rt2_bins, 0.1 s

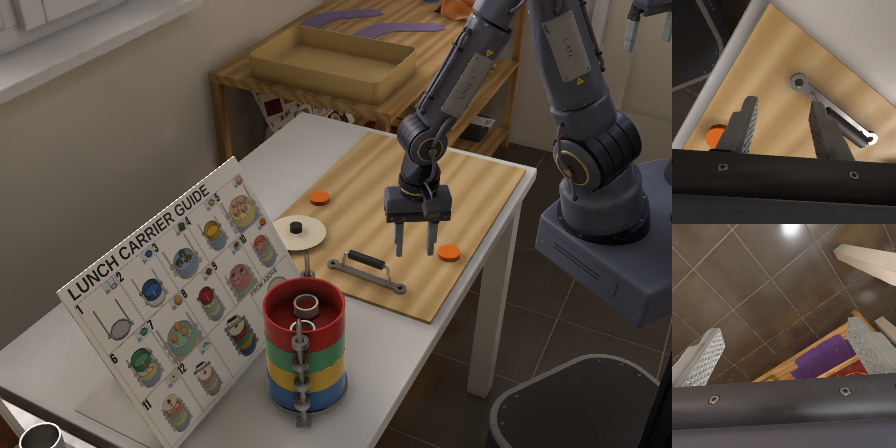R 403 -306 278, 0 0 -100, 0 100 0, 110. L 186 471 114, 0 0 -100, 43 90 0, 45. Base. Camera -680 1099 918, 72 -39 -58, -48 -88 -1

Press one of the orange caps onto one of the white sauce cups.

0 128 128 128 128 128 128 0 136 112 119 128 128 130 150 128 128 128
